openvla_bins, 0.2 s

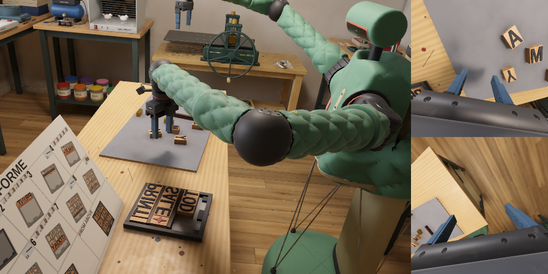R -113 -571 1756, -8 87 48, 39 -42 82, 110. L -148 -18 1183, -7 87 48, 61 -34 71, 55. Base. Camera 652, 8 -87 -48

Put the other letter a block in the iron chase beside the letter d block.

128 128 128 128 128 128 255 117 115 158 124 171 152 127 128 128 128
